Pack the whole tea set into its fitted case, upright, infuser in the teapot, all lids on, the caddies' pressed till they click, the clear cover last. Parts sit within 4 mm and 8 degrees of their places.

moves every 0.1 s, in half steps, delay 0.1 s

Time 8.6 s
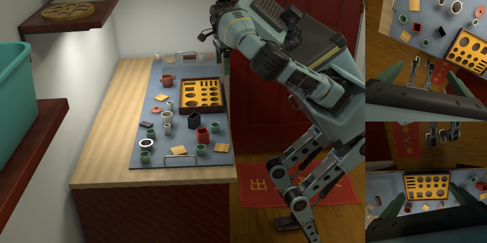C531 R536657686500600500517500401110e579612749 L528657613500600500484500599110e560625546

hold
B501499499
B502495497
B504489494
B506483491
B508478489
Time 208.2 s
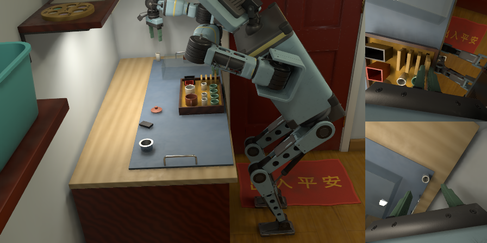C531 R447695817501600501439499579073e520655796 L527709714500600500600500497008e505646640

L500510500
L500512500
L498512501
L498512501
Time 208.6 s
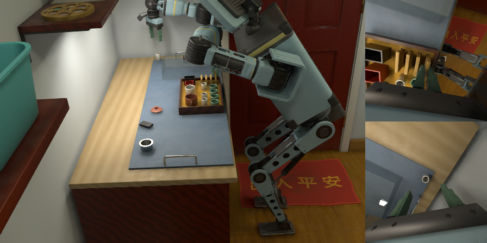C531 R447695817501600501439499579073e520655796 L527711714500600500600500497008e505647640

L500510500
L502510499
L500512500
L500512500
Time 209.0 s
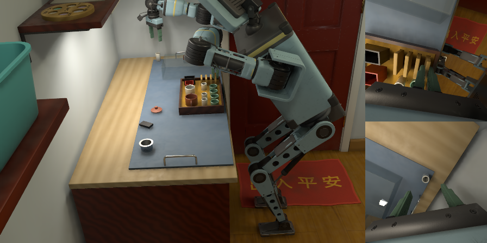C531 R447695817501600501439499579073e520655796 L527714714500600500600500497008e504649640

L500512500
L500510500e501498502
hold
hold
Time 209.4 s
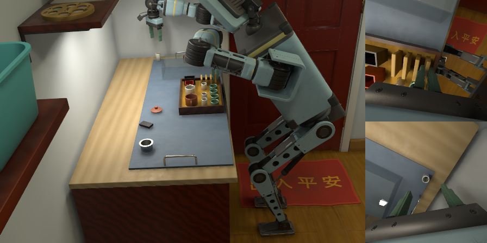C531 R447694817501600501439499579073e520655796 L527716714500600500600500497008e504649641

L498504501500500500510
L498502501500500500505
L500500500
hold
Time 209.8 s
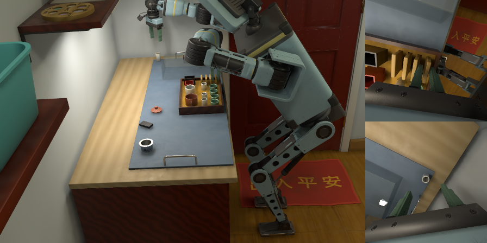C531 R447695817501600501439499579073e520655796 L527716714500600500600500497015e504649641

hold
hold
hold
hold
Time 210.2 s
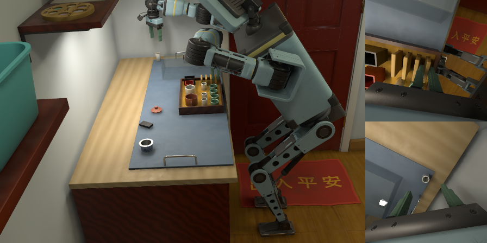C531 R447695817501600501439499579073e520655796 L527716714500600500600500497013e504649641

hold
hold
R500512500500500500477 L500482500
R500526500 L499462498
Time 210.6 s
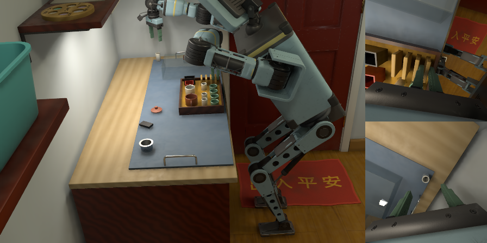C531 R447695817501600501439499579073e520655796 L527716714500600500600500497013e504649641

R500544500 L492440491
R498554501 L485424477
R500558500 L468426447e504466438
R500550500 L452440419e502474409
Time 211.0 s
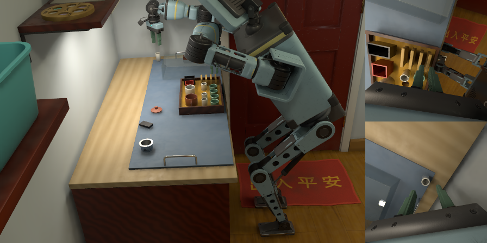C531 R447703818501600502439499579050e521659800 L525704712500600500600500497013e505644636

R500536500 L441464400e499496393
R499520498 L436484394e501512387
R500510500 L435494392e506520389
R500502500 L434494390e515518393
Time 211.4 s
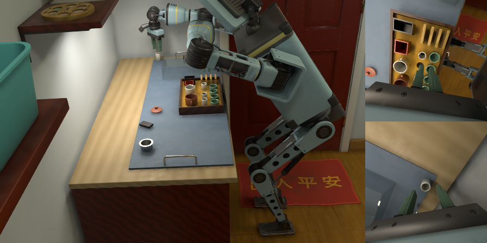C531 R447711817501600501439499579050e522663802 L515695695500600500600500497013e505642614

L435496392e523518398
L435496392
L434496390
L432494391
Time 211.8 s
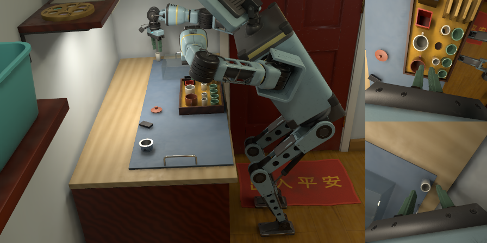C531 R447712817501600501439499579050e522663802 L501694671500600500600500497013e510647592

L433494393e536518429
L435496392500502500500e536512441
L435494392
L435494392
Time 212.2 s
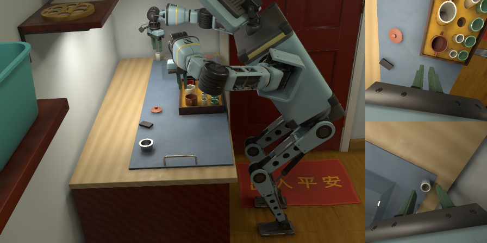C531 R447712817501600501439499579050e522663802 L484693645500600500600500496013e518651576

L432496391
L433496393e520508475
L433494393e515504482
L433492393e507502492
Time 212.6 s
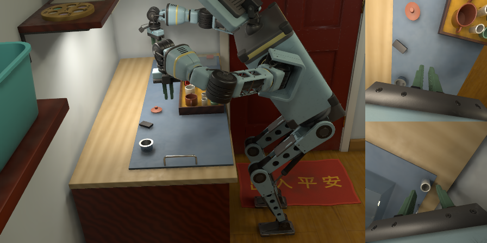C531 R447712817501600501439499579050e522663802 L470692621501600500600499496013e523655568

L432494391e502500499
L433496393
L439498404
L446502420
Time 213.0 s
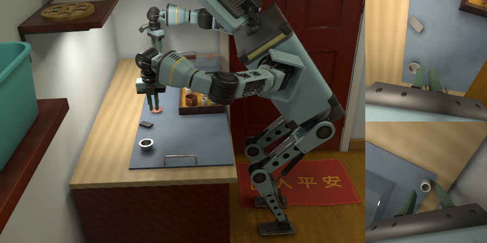C531 R447712817501600501439499579050e522664802 L456691597501600500600499496013e524655567

L460512442
L473518465
L487514485
hold
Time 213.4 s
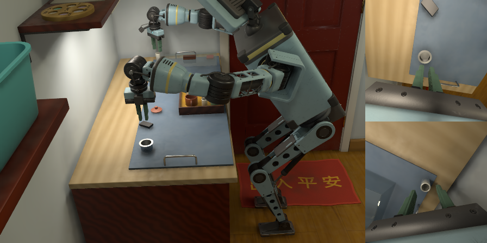C531 R447712817501600501439499579050e522664802 L447693584501600500600499496013e521657570

hold
hold
hold
R500514500
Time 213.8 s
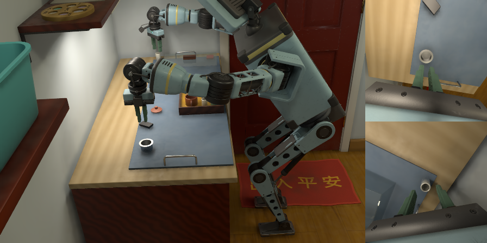C531 R447712817501600501439499579050e522664802 L447694583500600500600500496013e521657570

R502526499
R502534499
R502536499
R499528498
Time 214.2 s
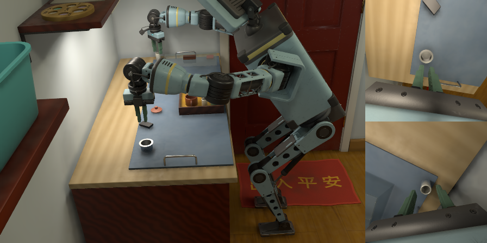C531 R448716817501600501439499579050e523666803 L446694583500600500600500496013e521657570

R500516500
R500508500
hold
hold
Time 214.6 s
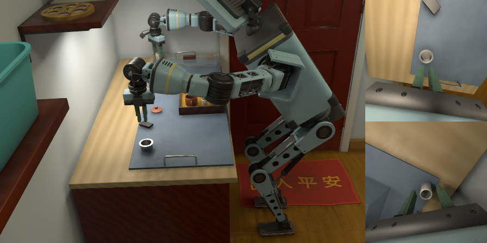C531 R448721817501600501439499579050e523668804 L446694583500600500600500496013e521657570

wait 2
R500500500500500500460
R500500500500500500460
R500500500500500500460
R500500500500500500465
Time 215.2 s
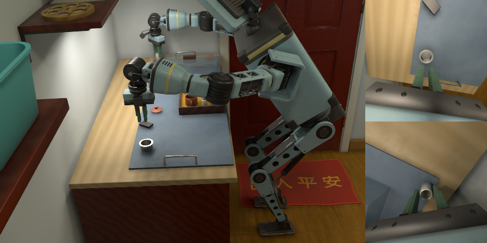C531 R448721817501600501439499579028e523668804 L446694584500600500600500496013e521657570

hold
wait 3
R500486500
R500470500
R502444499 L499500498
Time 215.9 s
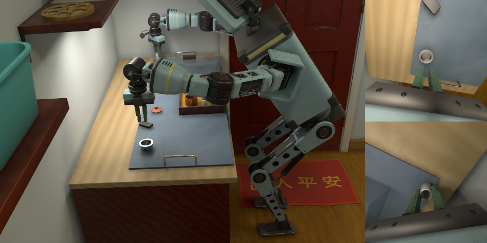C531 R448720817501600501439499579027e523667804 L446694584500600500600500496013e521657570

R505424493
R515408469 L500500500
R528406443
R539434423e535464529
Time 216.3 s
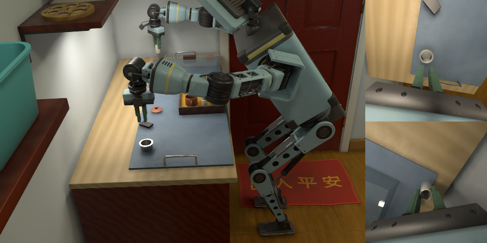C531 R449705814500600501439499579027e524661804 L446694583500600500600500496013e520657570

R546468410e536480530
R549490399
R553498390
R556498383
